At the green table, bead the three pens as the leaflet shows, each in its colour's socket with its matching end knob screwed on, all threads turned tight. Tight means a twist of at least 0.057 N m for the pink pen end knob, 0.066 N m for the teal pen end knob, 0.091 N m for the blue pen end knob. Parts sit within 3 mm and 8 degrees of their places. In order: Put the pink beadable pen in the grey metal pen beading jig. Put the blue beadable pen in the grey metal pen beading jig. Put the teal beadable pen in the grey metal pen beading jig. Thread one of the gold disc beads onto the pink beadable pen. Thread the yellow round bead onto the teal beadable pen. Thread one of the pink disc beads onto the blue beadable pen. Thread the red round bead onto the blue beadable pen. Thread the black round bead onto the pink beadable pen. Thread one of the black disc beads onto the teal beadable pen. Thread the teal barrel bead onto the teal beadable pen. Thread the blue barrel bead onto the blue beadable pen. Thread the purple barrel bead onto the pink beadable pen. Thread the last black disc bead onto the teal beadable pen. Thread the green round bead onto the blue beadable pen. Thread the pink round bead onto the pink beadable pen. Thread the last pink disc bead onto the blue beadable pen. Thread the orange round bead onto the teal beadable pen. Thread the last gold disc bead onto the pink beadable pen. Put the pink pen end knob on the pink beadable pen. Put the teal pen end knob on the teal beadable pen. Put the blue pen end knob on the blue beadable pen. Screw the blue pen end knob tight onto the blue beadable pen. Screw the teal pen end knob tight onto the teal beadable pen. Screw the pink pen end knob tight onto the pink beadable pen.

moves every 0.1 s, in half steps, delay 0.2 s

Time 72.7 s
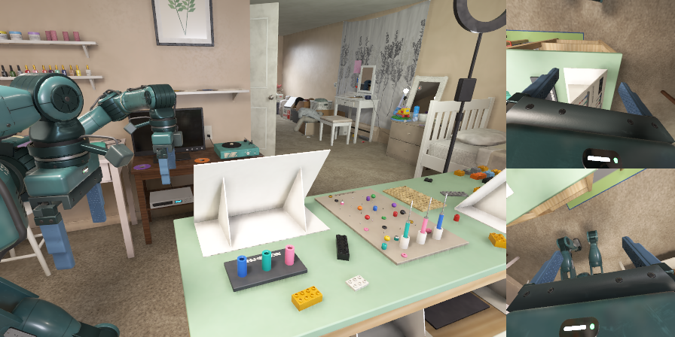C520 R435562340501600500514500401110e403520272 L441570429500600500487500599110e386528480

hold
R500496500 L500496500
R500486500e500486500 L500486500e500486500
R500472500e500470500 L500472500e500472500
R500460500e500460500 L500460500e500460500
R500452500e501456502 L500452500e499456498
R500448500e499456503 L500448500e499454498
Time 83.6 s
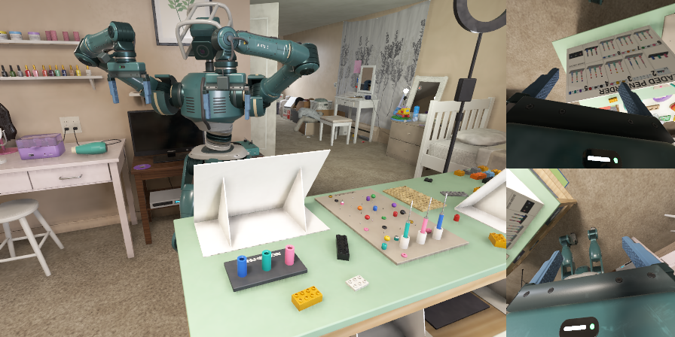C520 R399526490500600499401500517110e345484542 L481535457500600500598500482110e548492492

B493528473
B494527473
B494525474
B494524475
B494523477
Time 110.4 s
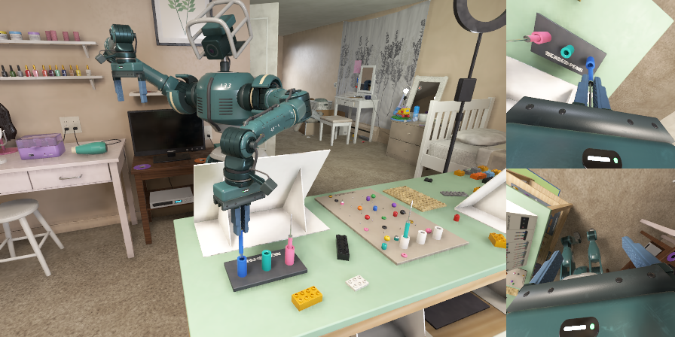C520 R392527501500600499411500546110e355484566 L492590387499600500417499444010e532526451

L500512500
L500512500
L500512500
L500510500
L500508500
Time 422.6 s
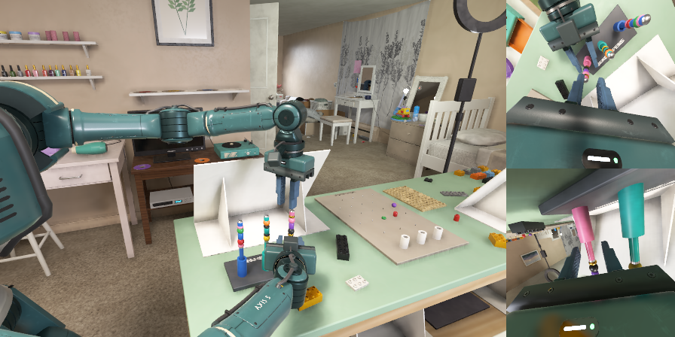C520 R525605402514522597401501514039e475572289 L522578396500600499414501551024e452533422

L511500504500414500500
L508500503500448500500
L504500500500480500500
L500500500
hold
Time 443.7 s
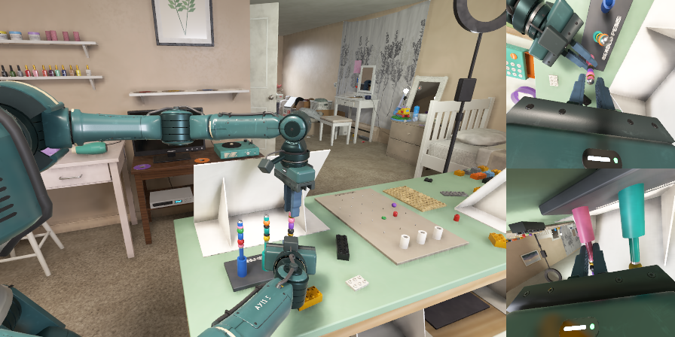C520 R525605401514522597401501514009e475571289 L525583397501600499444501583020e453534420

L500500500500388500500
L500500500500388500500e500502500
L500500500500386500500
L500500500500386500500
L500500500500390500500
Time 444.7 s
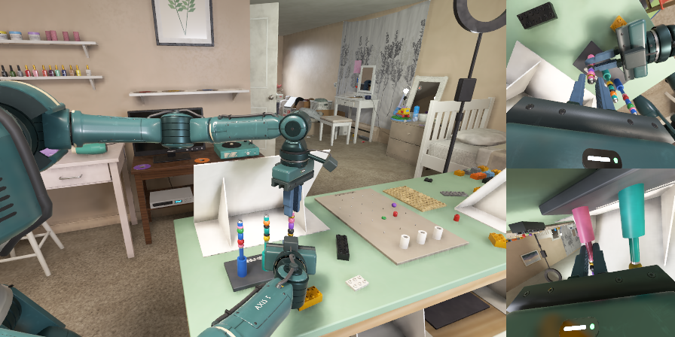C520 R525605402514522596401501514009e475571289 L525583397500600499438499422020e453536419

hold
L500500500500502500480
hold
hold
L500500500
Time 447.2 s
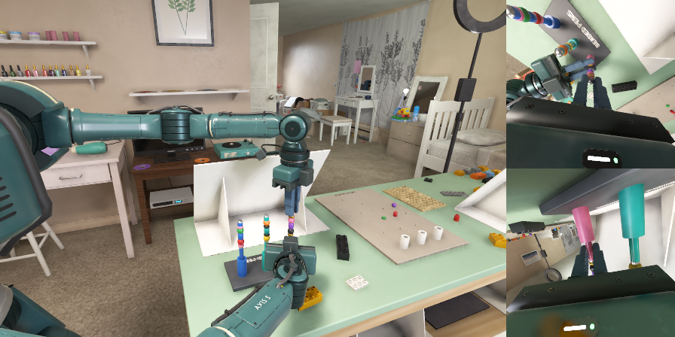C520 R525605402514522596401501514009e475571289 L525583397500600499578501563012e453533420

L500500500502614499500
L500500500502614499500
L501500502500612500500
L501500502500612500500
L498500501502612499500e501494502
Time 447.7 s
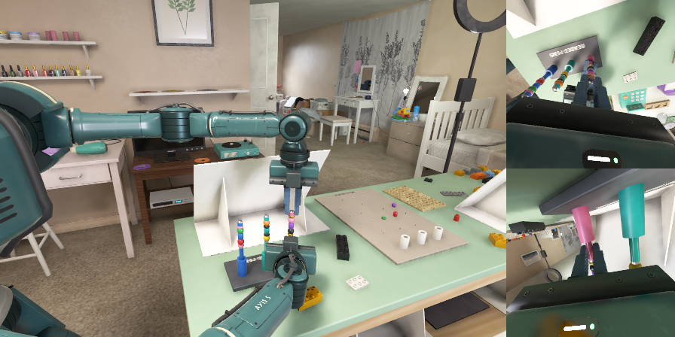C520 R525605402514522596401501514009e476572289 L525583397500600498593499464012e453532420

L498500501502614499500
L500500500500612500500
L501500502500602500500
L500500500500588500510
L500500500500554500508
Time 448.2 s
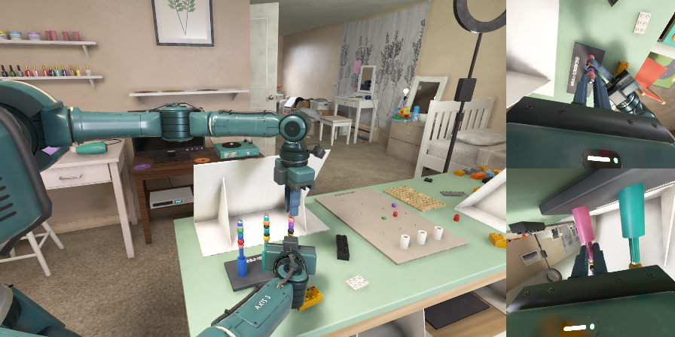C520 R525605402514522596401501514009e475571289 L525583397501600498511498401012e453532421

L500500500500520500500
hold
L500500500500494500500
L500500500500462500500e499490503
L500500500500428500500
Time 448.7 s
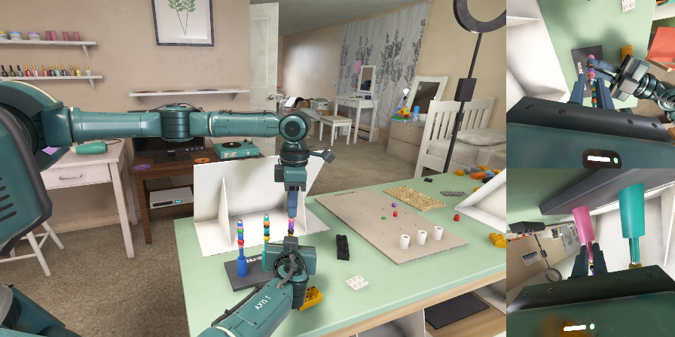C520 R525605402514522597401501514009e475571289 L525584397500600498500498400020e453532421

L500498500500404500500
L500498500500394500500
L500500500500388500500
L500500500500386500500
L500500500500388500500e500500500
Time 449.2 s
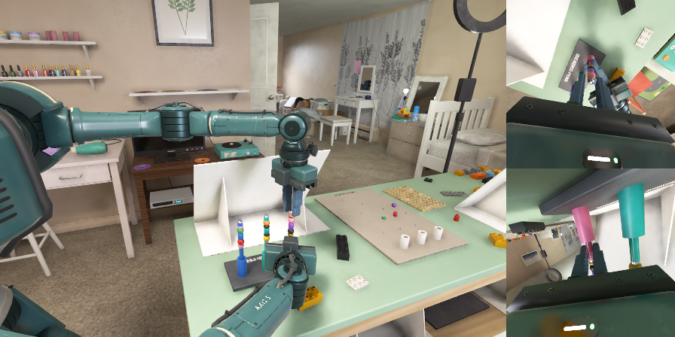C520 R525605401514522597401501514009e476572289 L525583397501600499573499432020e453532421

L500500500500388500500
L500500500500388500500
L500502500498388501500
L500502500498386501500e502498499
L500500500500386500500
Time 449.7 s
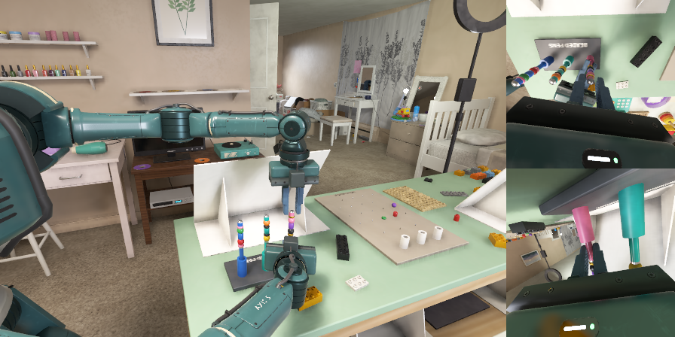C520 R525605401514522596401501514009e475572289 L525583397501600499596500528020e453533421

L500498500500388500500
L500500500498388501500
L500500500498388501500
L500500500500388500500
L499500498500388500500e502498499
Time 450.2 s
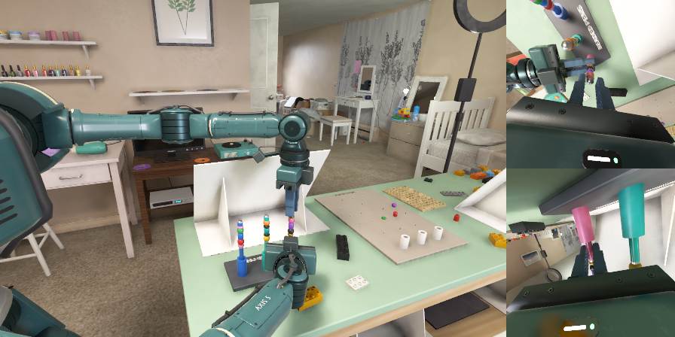C520 R525605401514522596401501514009e476572289 L525583397501600499524501597020e453534420

L500500500500386500500
L500500500500386500500
L500502500498388501500
L500500500498388501500
L500500500500388500500e500500500
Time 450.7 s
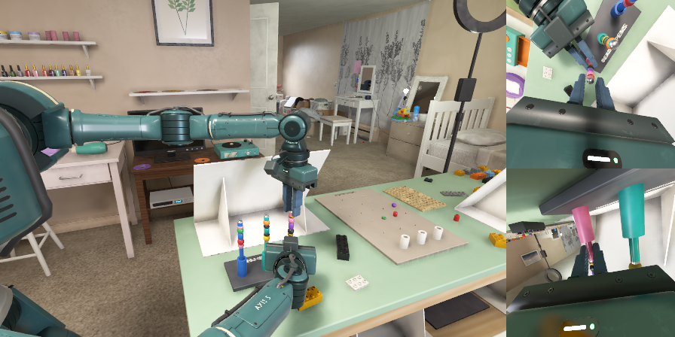C520 R525605401514522597401501514009e475572289 L525583397501600499428501569020e453535420

L500500500500388500500
L500498500500388500500
L500500500500386500500
L500500500500388500500
L500502500500396500500e500502500
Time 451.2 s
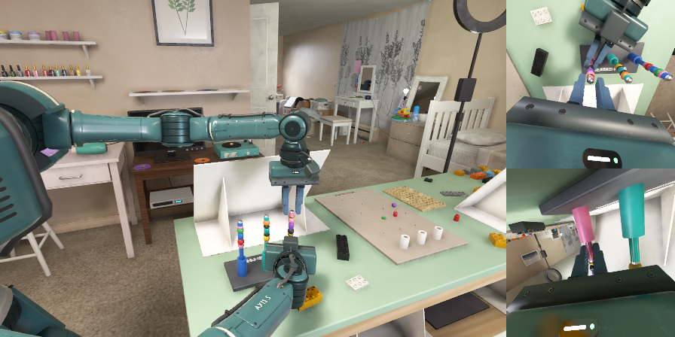C520 R525605401514522596401501514009e475572289 L525583397501600499404500473020e453536420

L500500500500412500500
L501498502500448500500
L498500501500482500500
hold
L500500500500500500500
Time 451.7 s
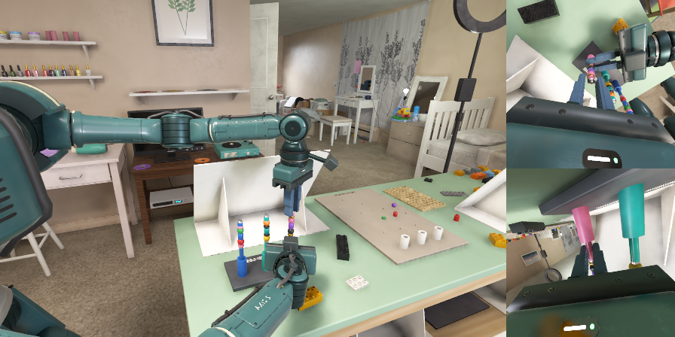C520 R525605401514522597401501514009e475572289 L525583397501600499438499421020e453537419

hold
L500500500500500500480
L500500500
hold
hold
L500500500500504500500
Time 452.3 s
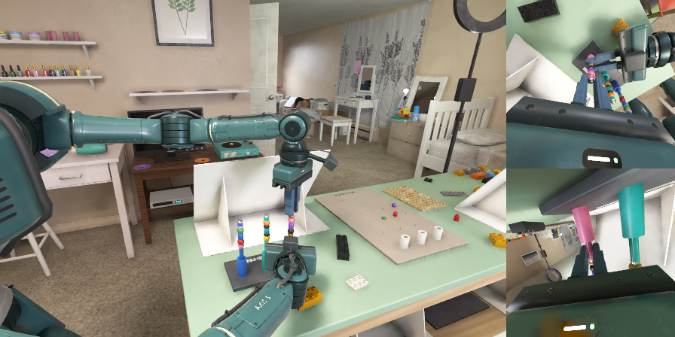C520 R525605401514522597401501514009e475572289 L525583397501600499438499421012e453537420

L500500500500524500500
L500500500500550500500
L500500500500578500500
L500500500500596500500
L500500500500606500500e501492502
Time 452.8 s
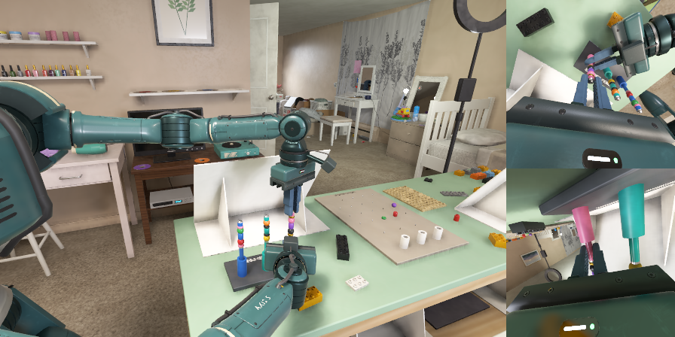C520 R525605401514522597401501514009e475572289 L525583397501600499415500447012e453537420

L500500500500608500500
L500500500500608500500
L500500500500608500500
L500500500500608500500e501488502
L500500500500608500500
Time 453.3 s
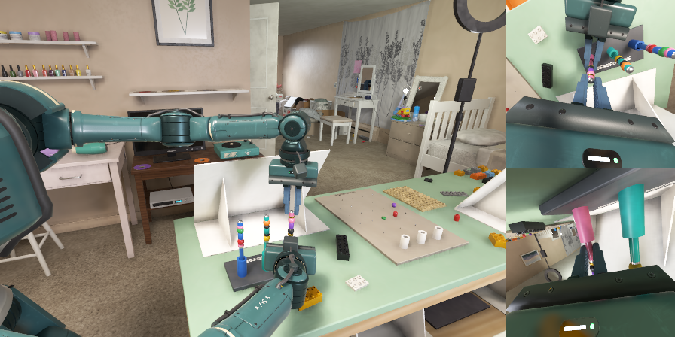C520 R525605401514522597401501514009e475572289 L525583397501600498409501542012e453535420

L500500500503608501500
L498500501503604501500
L498500501500588500500
L498500501500568500500
L498500501500554500500
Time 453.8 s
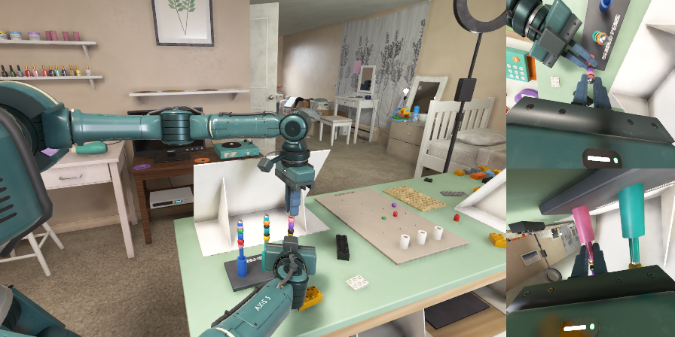C520 R525605402514522596401501514009e475572289 L525583397501600498486502599012e453534420

L500500500503544501500
L500500500501530502500
L498500501500520500500
L498500501500516500500
L498500501500514500500
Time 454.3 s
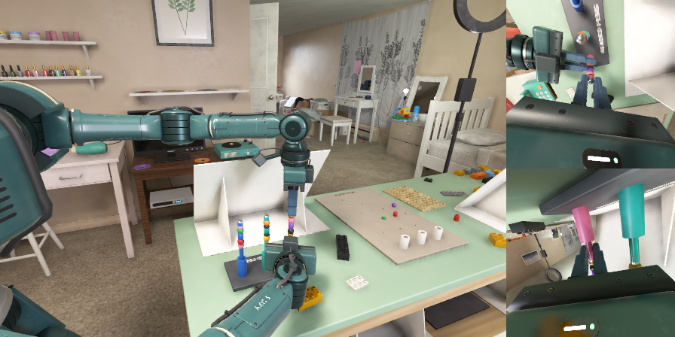C520 R525605402514522596401501514009e475572289 L525583397501600498515501599012e453534420

L500500500500512500500
L500500500500514500500
L500500500500514500500e502494499
L500500500500514500500
L498500501500514500500
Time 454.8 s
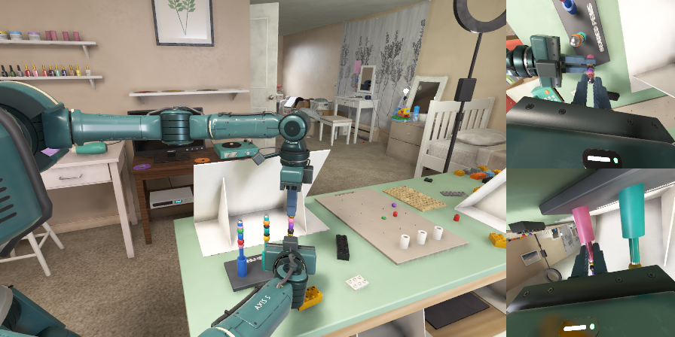C520 R525605402514522596401501514009e475571289 L525583397501600498528501596012e453534420

L498500501500514500500
L500500500501514502500
L500500500501516502500
L500500500500526500500
L498500501500534500500
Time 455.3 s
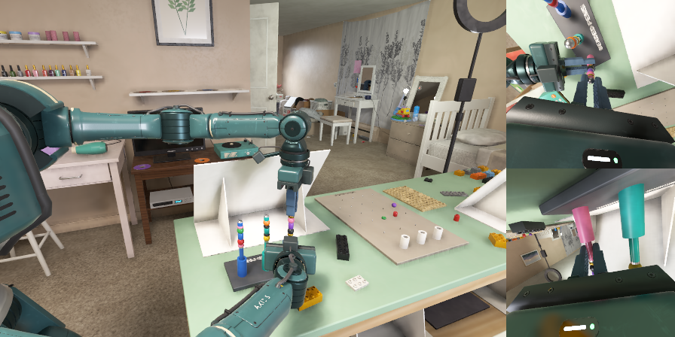C520 R525605402514522596401501514009e475571289 L525583397500600499542501591012e453533420

L498500501500530500500
R500500500500500500500 L500500500500488500500
hold
hold
hold
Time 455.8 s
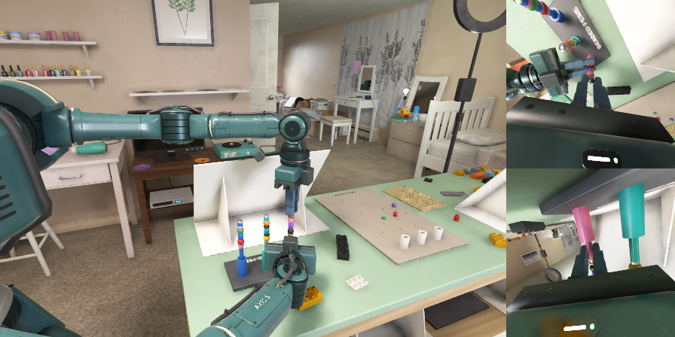C520 R525605402514522596401501514009e475571289 L525583397501600498547501588012e453534420

hold
L500500500500514500500
L500500500500528500500
L500500500500536500500
L500500500500536500500
L500500500500536500500
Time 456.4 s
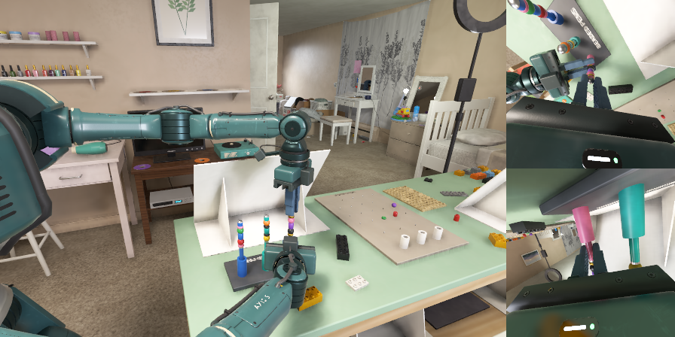C520 R525605402515522596401501515009e475571289 L525583397501600498561501579012e453534420

L500500500500536500500
L500500500500536500500
L500500500500534500500
L500500500500522500500
hold
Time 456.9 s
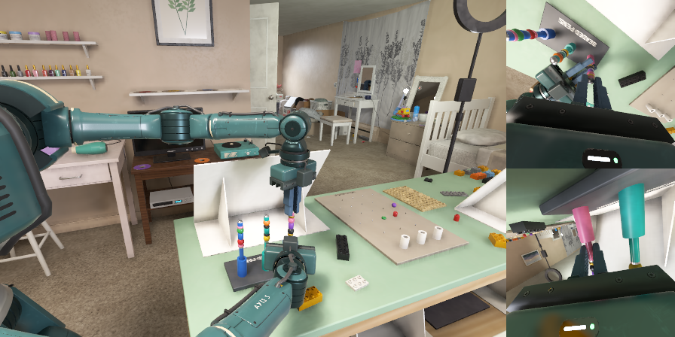C520 R525605402515522596401501515009e475571289 L525583397501600498583500556012e453534420

hold
R500500500500500500530 L500500500500500500528
hold
hold
hold
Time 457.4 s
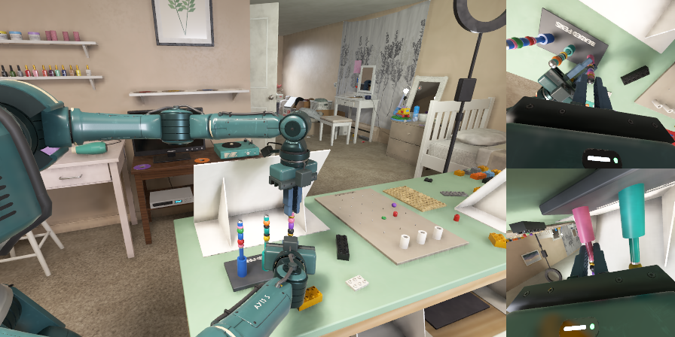C520 R525605402515522596401501515020e475571289 L525583397501600499585500553023e453534420

hold
hold
R499500498 L500498500
R497498488 L500486500
R494496472 L500468500
R493492453 L497448499e502466504
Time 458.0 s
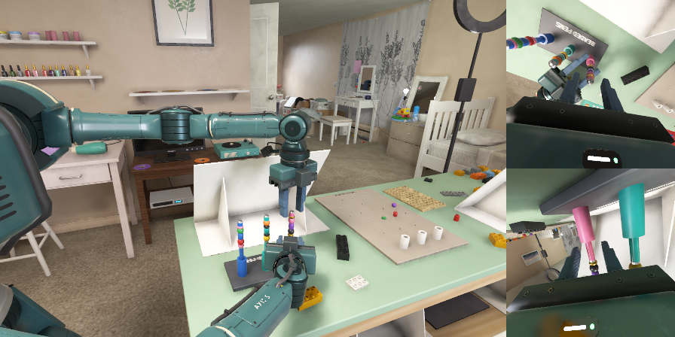C520 R525605401515522596401501515039e476571288 L525583397500600498585500553040e453533420

R491490439 L496436495e500460504
R489490433 L488438492e499470507
R487490434500498500500 L482446488
R490490441 L470450480
R492492451 L458450472
